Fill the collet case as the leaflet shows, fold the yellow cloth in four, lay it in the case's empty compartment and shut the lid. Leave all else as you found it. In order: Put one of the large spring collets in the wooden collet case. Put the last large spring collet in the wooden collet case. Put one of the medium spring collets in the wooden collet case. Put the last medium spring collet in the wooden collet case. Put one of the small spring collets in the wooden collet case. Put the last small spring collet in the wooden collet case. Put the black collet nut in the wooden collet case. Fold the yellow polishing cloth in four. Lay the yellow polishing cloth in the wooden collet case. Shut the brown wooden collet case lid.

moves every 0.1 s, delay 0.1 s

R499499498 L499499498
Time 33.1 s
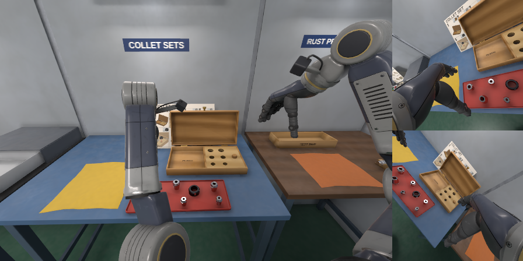C526 R561544350500600500464500593096t515488623i521606624m504606625r487607622l472604602e606554296 L463570359500600500536500407096t515512623i521394624m504394625r487393622l472396602e483574282 E479526

E510507
E535523
E568544
E596562
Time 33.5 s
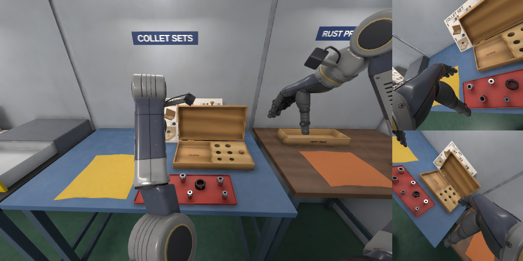C529 R571543345500600500472500596096t515488623i521606624m504606625r487607622l472604602e612553287 L474569362500600500528500404096t515512623i521394624m504394625r487393622l472396602e488572283 E484529

E608569
E600564
E572547
hold
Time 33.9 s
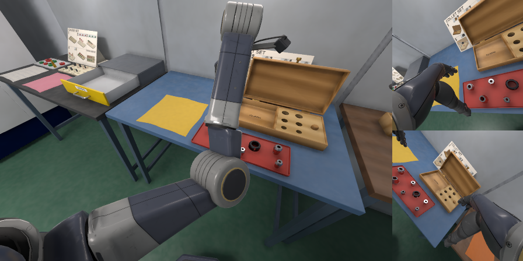C546 R615536307500600500515500599096t515488623i521606624m504606625r487607622l472604602e628546237 L535562363500600500485500401096t515512623i521394624m504394625r487393622l472396602e514566286 E509545

hold
hold
hold
hold
hold
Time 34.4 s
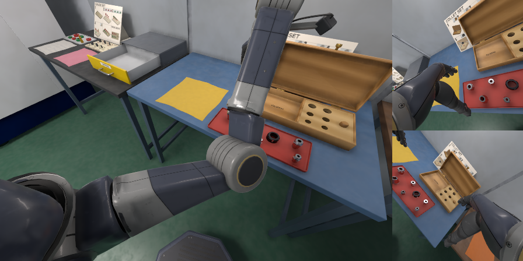C549 R622535297500600500524500597096t515488623i521606624m504606625r487607622l472604602e628545226 L547561361500600500476500403096t515512623i521394624m504394625r487393622l472396602e519564286 E514549

hold
R499497499 L499498499
R499492499e500494500 L499493499e500493500
R498486499e500487500 L498486499e500486500
R498480499e500481501 L498479499e500480501
R498476499e500478502 L498476499e499477502
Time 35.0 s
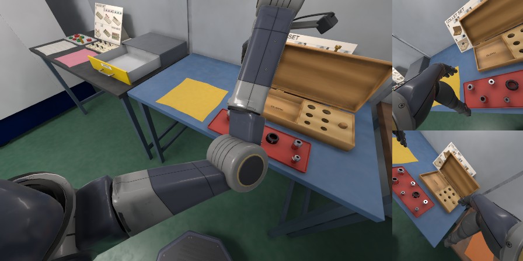C549 R622534297500600500524500597096t515488623i521606624m504606625r487607622l472604602e628544226 L547560361500600500476500403096t515512623i521394624m504394625r487393622l472396602e519564286 E514549

R498474499e500477502 L499475499e499476502
R499476499e500478502 L499476499e500477501
R499480499e500481501 L499480499e500480500
R498481499e500482500 L499481499e500482501
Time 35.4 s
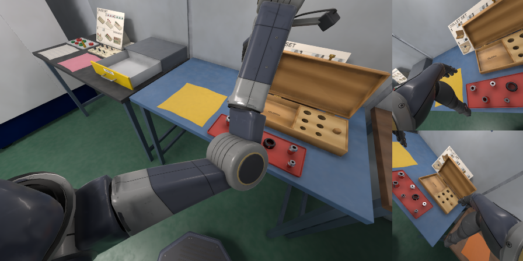C549 R622533297500600500524500597096t515488623i521606624m504606625r487607622l472604602e628543227 L547559361500600500476500403096t515512623i521394624m504394625r487393622l472396602e519563286 E514549

R498482499e500483500 L498482499e500483501
R498483499e501485501 L498483499e500484500
R498481499e501482501 L498481499e500481500
R499478499e500479500 L499478499e500478501
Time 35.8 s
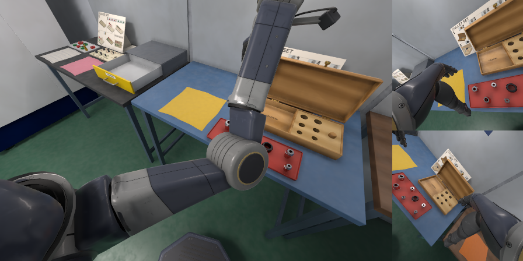C549 R622533297500600500524500597096t515488623i521606624m504606625r487607622l472604602e628543227 L547559361500600500476500403096t515512623i521394624m504394625r487393622l472396602e519563286 E514549

R499480499e500481500 L498480499e500480501
R498483499e501484500 L498483499e500483500
R498488499e501488499 L498488499e500487499
L499495499
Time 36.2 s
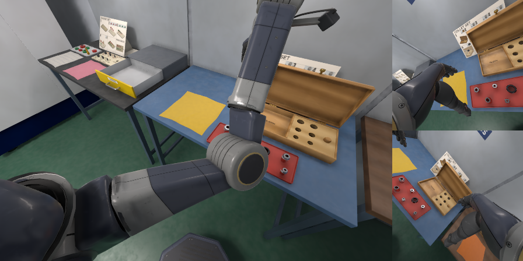C549 R622534297500600500524500597096t515488623i521606624m504606625r487607622l472604602e628543226 L547559361500600500476500403096t515512623i521394624m504394625r487393622l472396602e519563286 E514549

R499498499
hold
hold
hold
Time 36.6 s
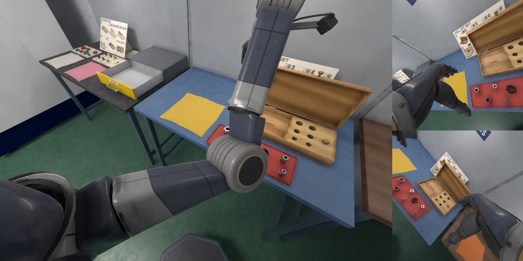C549 R622535297500600500524500597096t515488623i521606624m504606625r487607622l472604602e628544226 L547560361500600500476500403096t515512623i521394624m504394625r487393622l472396602e519564286 E514549

hold
Rr500499500
Ri501500500m501500500r500480501l501492504
Ri502500500m502500500r501448487l503463506
Ri502500500r502438457l507439486
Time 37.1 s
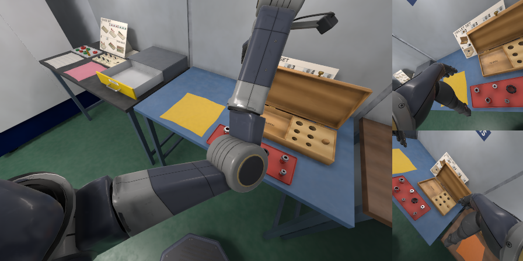C549 R622534297500600500524500597096t515488623i522605624m505606625r487592623l473598605e628544226 L547560361500600500476500403096t515512623i521394624m504394625r487393622l472396602e519564286 E514549

Rr502460448l506448460
Rr502488462l504475456 L498499499
Rr501499488l500497472
Rr500500498l500500492
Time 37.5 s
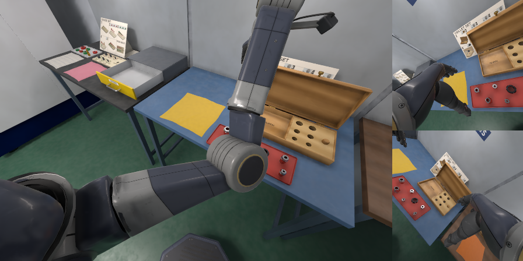C549 R622534297500600500524500597096t515488623i523606624m506606625r490540569l479538566e628544226 L547560361500600500476500403096t515512623i521394624m504394625r487393622l472396602e519564286 E514549

Rr500500498l501500498
Rr500500498l501500498 L497499500
Rr500500498l500500498 L495498503501499499500
Rr500500498l500500499 L491497506501498498500
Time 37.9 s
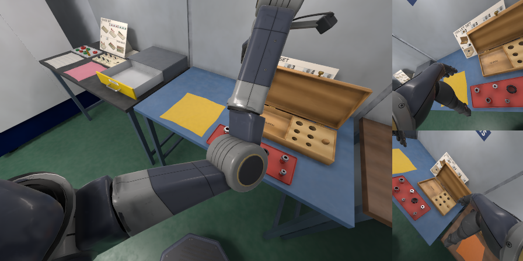C549 R622534297500600500524500597096t515488623i523606624m506606625r490540567l479538561e628544226 L547560361500600500476500403096t515512623i521394624m504394625r487393622l472396602e519564286 E514549

Rl500501499 L487496510501497498500e493502513
L483494513502497497500e490504518
L479493516503496496500e489505518
L475491518503495496500e487504519
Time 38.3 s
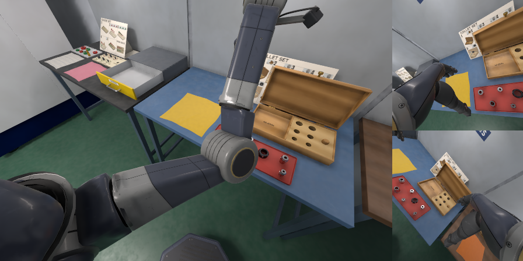C549 R622535297500600500524500597096t515488623i523606624m506606625r490540566l479539559e628544226 L541559366504600503480503402096t515512623i521394624m504394625r487393622l472396602e517565290 E514549

L471490520504495496500e484505522
L468490521505495496500e480506526
L464489522505494496500e477507526
R498499499 L461489522505494495500e474506527
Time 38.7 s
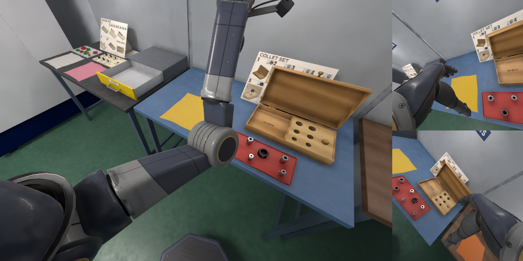C549 R622535297500600500524500597096t515488623i523606624m506606625r490540566l479539559e628544226 L529555376509599510489511401096t515512623i521394624m504394625r487393622l472396602e510568300 E514549

L459489521506495496500e470508527
L456489519506495497500e466508527
L454490516506495497500e462509526
L454492514506496498500e457510525
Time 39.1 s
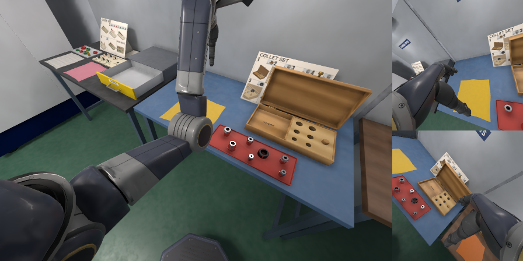C549 R622535297500600500524500597096t515488623i523606624m506606625r490540566l479539559e628545226 L511550386513597519498520402096t515512623i521394624m504394625r487393622l472396602e496572312 E514549

L453493511506497499500e454510522
L453496508505497499500e451511518
L454499505504498500500e448509515
L455503501503499502500e447511510
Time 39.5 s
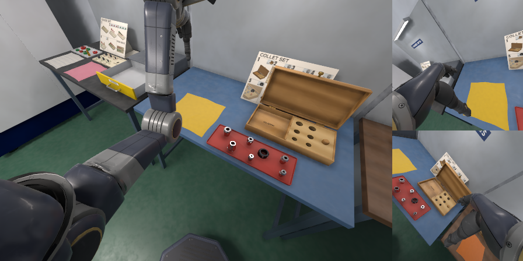C549 R622535297500600500524500597096t515488623i523606624m506606625r490540566l479539559e628544226 L491548391513595528503528404096t515512623i521394624m504394625r487393622l472396602e476576321 E514549

L456508498502499503500e444510506
L457513495500500503500e443511501
L457517492498501503500e444511495
L456522490497501504500e444511490
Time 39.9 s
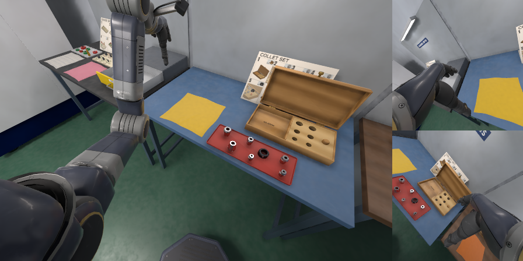C549 R622535297500600500524500597096t515488623i523606624m506606625r490540566l479539559e628544226 L472552390508595530502530405096t515512623i521394624m504394625r487393622l472396602e452581324 E514549

L455526488496501505500e446511485
L454529487495501505500e448511480
L453530486494502505500e451510476
L451531484493502505500e456511473
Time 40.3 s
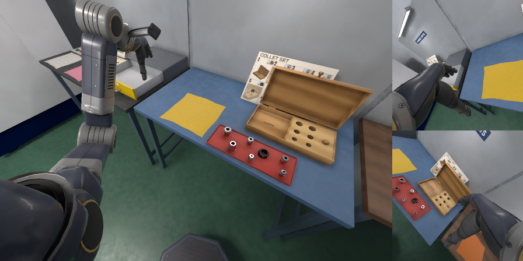C549 R622535297500600500524500597096t515488623i523606624m506606625r490540566l479539559e628545226 L452565385501597524499524403096t515512623i521394624m504394625r487393622l472396602e427586317 E514549

L451530482494501505500e460511470
L452530480494501504500e464511467
L455529478494501503500e468510465
L459528477495501502500e473510465
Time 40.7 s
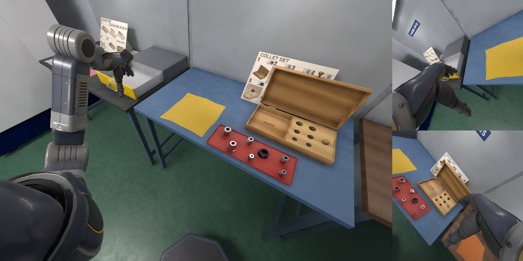C549 R622535297500600500524500597096t515488623i523606624m506606625r490540566l479539559e629545226 L431579376495599514495514401096t515512623i521394624m504394625r487393622l472396602e409591304 E514549

L463527476495501501500e477510465
L467525475495501501500e480508465
L472523474495501500500e484508466
L476521474496501499500e488508468
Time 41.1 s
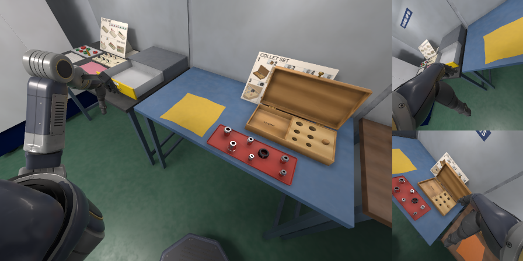C549 R623535297500600500524500597096t515488623i523606624m506606625r490540566l479539559e629545226 L415591366493599507493507400096t515512623i521394624m504394625r487393622l472396602e398596287 E514549

L479519476497501498500e491507470
L482517478497501498500e493506473
L486515479497501498500e495505475
L489512481498501498500e497504478
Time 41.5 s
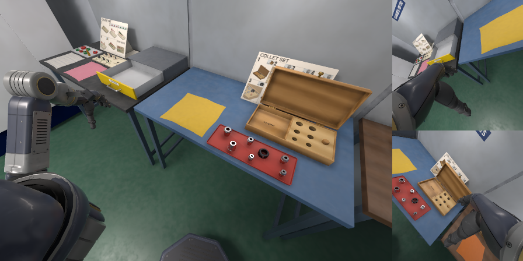C549 R623535297500600500524500597096t515488623i523606624m506606625r490540566l479539559e629544226 L407599355496600502492502400096t515512623i521394624m504394625r487393622l472396602e394600274 E514549

L491510483499501498500e498504481
L493509486499501498500e499504484
L495507488499500498500e499502488
L496505491e500502491
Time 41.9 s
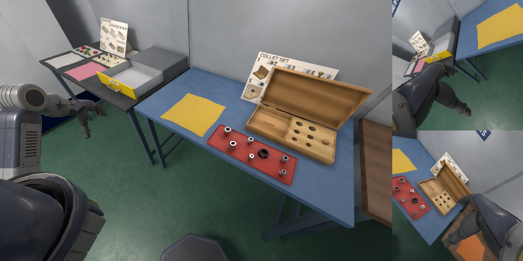C549 R623535297500600500524500597096t515488623i523606624m506606625r490540566l479539559e629545226 L403604349499600501491500400096t515512623i521394624m504394625r487393622l472396602e393602265 E514549

L497503494499500499500e500501495
L498501496e500500498
Le499500499
hold
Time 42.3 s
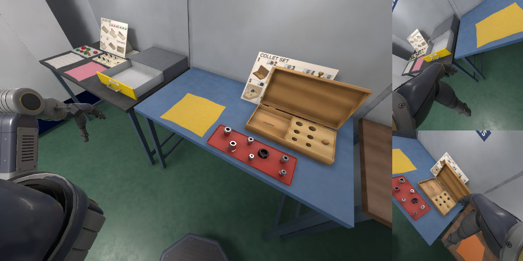C549 R623535297500600500524500597096t515488623i523606624m506606625r490540566l479539559e629545226 L402605346500600500491500400096t515512623i521394624m504394625r487393622l472396602e393602262 E514549

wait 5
L500499498
hold
hold
R490504501500498500500t500502501i500497501m500498500e500500498
R478510504500495500500t500510501i500487501m500490500e500501498
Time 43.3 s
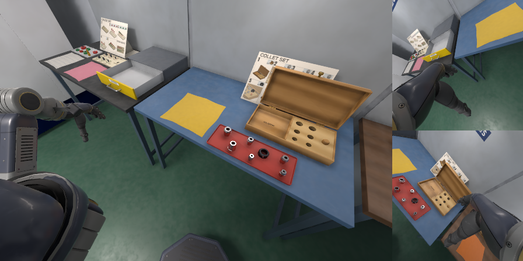C549 R623535297500600500524500597096t515488623i523606624m506606625r490540566l479539559e629544226 L402605346500600500491500400096t515512623i521394624m504394625r487393622l472396602e393602261 E514549

R466515507500493500500t500511501i500486501m500488500e500500495
R458519509500491500500t500513501i501489500m500488500e500499495
R453521510500490500500t500512500i501490500m500488500e501503504
R452521510501490500500t500512500i500490500m500488500e500501510
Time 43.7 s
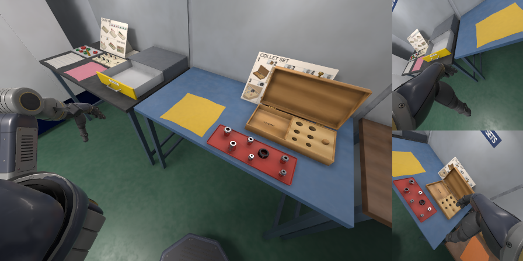C549 R609541301500600499514500599078t515500624i523591626m506594625r490540566l479539559e629544224 L402605346500600500491499400096t515512623i521394624m504394625r487393622l472396602e393602261 E514549

R452522511501490501500t500504500i500499500m500498500e500501512
R453522510500490501500t501518498i499491499m500491498r500501498l500500498e500502518
R453522510500490501500t500501500i500499500m500499500r500501500l500499500e499504526
R452521510500490500500t501516498i499490499m500490499r500500499l500500499e499507532
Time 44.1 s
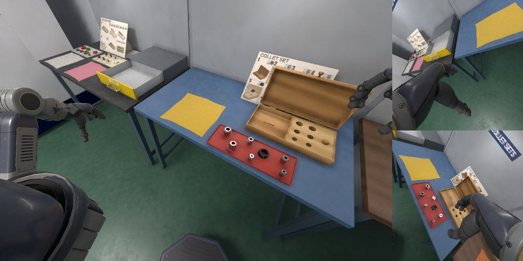C549 R588551306500600500499500600056t515513624i524583626m506584625r490540565l479539559e629545230 L402605346500600500491499400096t515512623i521394624m504394625r487393622l472396602e393602261 E514549

R452521510501490500500t499495500i500502500m501500501r500500501l500500501
R453522511501490501500
R453522511500490501500
R453521510500490500500m500501500e489505539 L500499499
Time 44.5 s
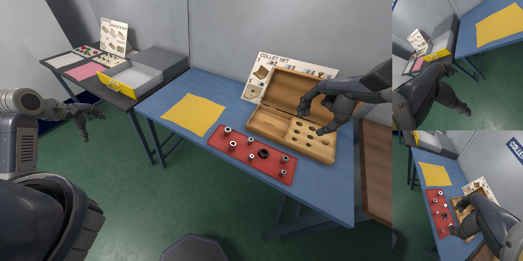C549 R566561311500600500483500599049t515516624i523580625m507580625r490540565l479539559e627547245 L402605346500600499491499400096t515512623i521394624m504394625r487393622l472396602e393602261 E514549

R453521510501490500500e486505539
R453522510501490500500e484503537
R454521510500490500500e481502537
R454521510500490501500e479502535
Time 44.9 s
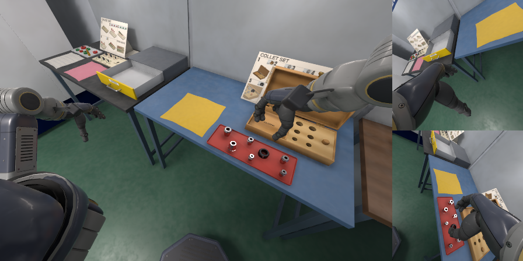C549 R545571316501600500468500595053t515513624i523581625m507581625r490541566l478539559e621548262 L402605346500600499491499400096t515512623i521394624m504394625r487393622l472396602e393602261 E514549

R453522510501490501500
R453522510501490501500
R454521511501490501500
R454521511501490500500e470507530
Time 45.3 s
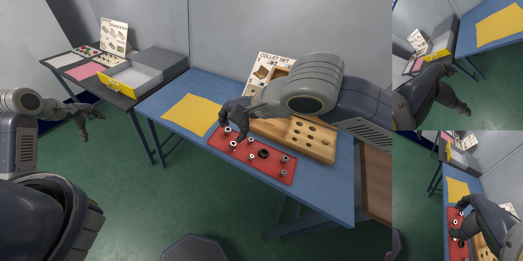C549 R524581321500600500454501589053t515513624i523581625m507581625r490541566l478539559e610550278 L402605346500600500491500400096t515512623i521394624m504394625r487393622l472396602e393602261 E514549

R454521511501490500500e467506528
R454521511500490500500e466511526
R454521511500490501500e464511523
R454522511501490501500e464512520
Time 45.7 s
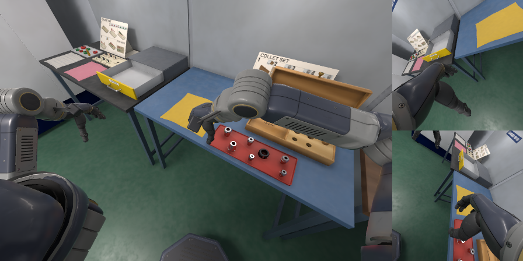C549 R503591326501600499440501580053t515513624i523581625m507581625r490541566l478539559e595553291 L402605346500600499491499400096t515512623i521394624m504394625r487393622l472396602e394602261 E514549

R455521511501490501500e462513518
R455521511501490501500e460513515
R455522512501490500500e460514512
R454521512501490500500e457512510
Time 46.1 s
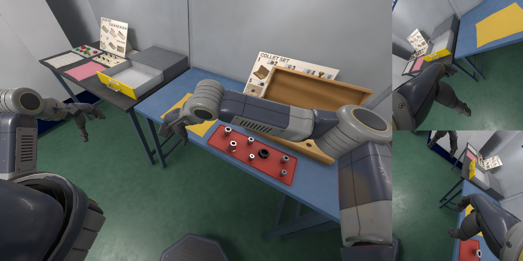C549 R482601331500600499428501570053t515513624i523581625m507581625r490541566l478539559e578558299 L402605346500600499491499400096t515512623i521394624m504394625r487393622l472396602e393602261 E514549

R454522511501491501500e456514507
R455521512501491501500e455513504
R455520512501490501500
R458520511500491501500
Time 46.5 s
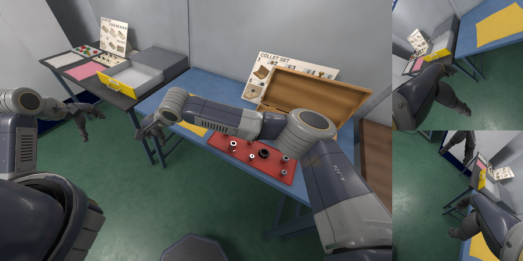C549 R461611336501600500419501558053t515513624i523581625m507581625r490541566l478539559e558563302 L402605346500600500491500400096t515512623i521394624m504394625r487393622l472396602e394602261 E514549

R466516509500493501500
R476510507501495501500
R489505504
R499500501501499501500
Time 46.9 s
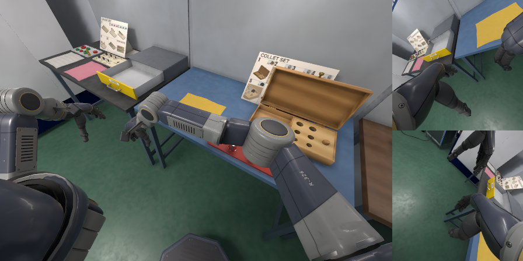C549 R445619340501600499412501548053t515513624i523581625m507581625r490541566l478539559e541568300 L403605346500600499491499400096t515512623i521394624m504394625r487393622l472396602e394602261 E514549

R502499500
hold
hold
B505496495
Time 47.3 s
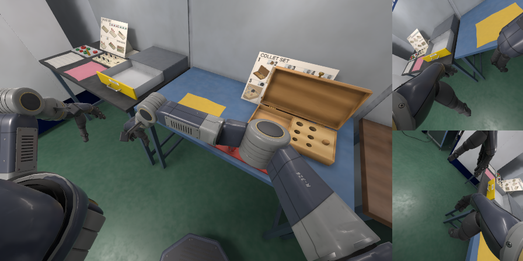C549 R444619341500600500412500547053t515513624i523581625m507581625r490541566l478539559e540569300 L403605346500600499491499400096t515512623i521394624m504394625r487393622l472396602e394602261 E514549

B514488486
B524479476
B532472467
B539466460
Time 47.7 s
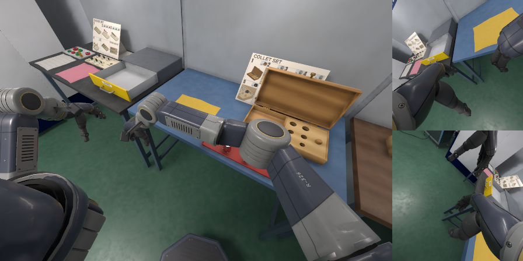C549 R445619341501600501412500547053t515513624i523581625m507581625r490541566l478539559e543569302 L404605347501600500491500400096t515512623i521394624m504394625r487393622l472396602e396602263 E514549

B543461455
B545459453
B546459452
L499498496501500500500 B544461454
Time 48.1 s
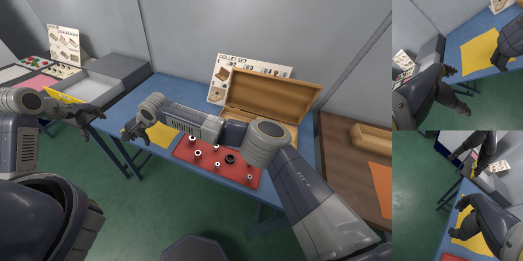C549 R444619341500600500412500547053t515513624i523581625m507581625r490541566l478539559e541569299 L403605346500600499491499400096t515512623i521394624m504394625r487393622l472396602e394602261 E514549

B540464458
B534469464
B527476472
B519484481
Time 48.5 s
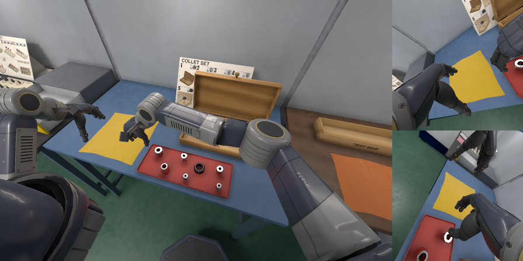C549 R443619340500600500412500547053t515513624i523581625m507581625r490541566l478539559e539569299 L402605345500600500491500400096t515512623i521394624m504394625r487393622l472396602e393602259 E514549

B509492490
R498499497
hold
hold
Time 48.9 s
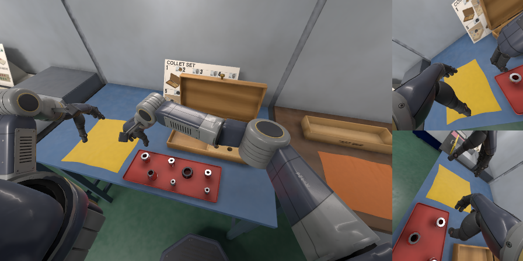C549 R443619340500600500412500547053t515513624i523581625m507581625r490541566l478539559e539569299 L402605345500600500491500400096t515512623i521394624m504394625r487393622l472396602e393602259 E514549

hold
hold
hold
hold
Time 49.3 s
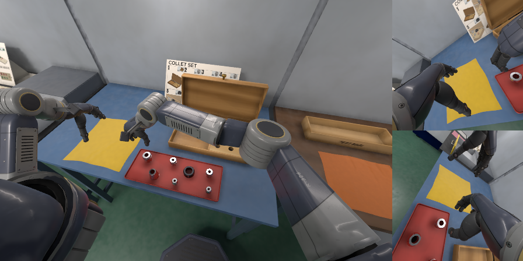C549 R444619341500600500412500547053t515513624i523581625m507581625r490541566l478539559e540569300 L403605346500600500491500400096t515512623i521394624m504394625r487393622l472396602e394602261 E514549

hold
hold
R501508498
R501518499
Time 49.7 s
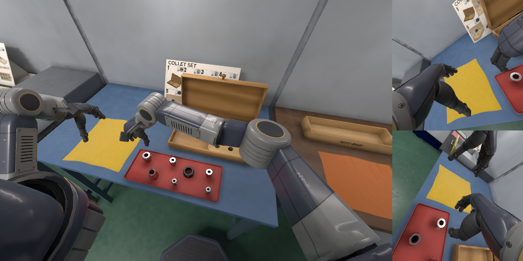C549 R444619341500600500412500547053t515513624i523581625m507581625r490541566l478539559e540569300 L402605346500600500491500400096t515512623i521394624m504394625r487393622l472396602e394602261 E514549

R501527499
R501532498
R500529497
R500521498
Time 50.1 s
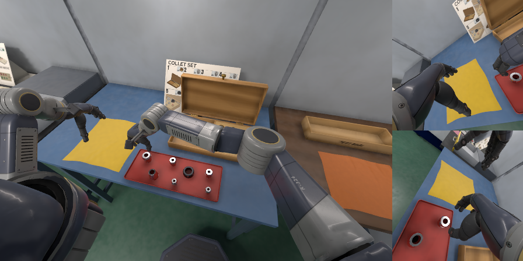C549 R444630340500600500412500547053t515513624i523581625m507581625r490541566l478539559e539575298 L402605346500600500491500400096t515512623i521394624m504394625r487393622l472396602e394602261 E514549

R501510498
hold
R501499499
hold
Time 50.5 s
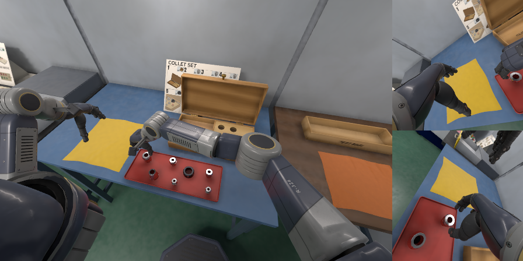C549 R444636340500600500412500547053t515513624i523581625m507581625r490541566l478539559e539578298 L403605346500600500491500400096t515512623i521394624m504394625r487393622l472396602e394602261 E514549

hold
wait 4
R502498498
R502498497
hold
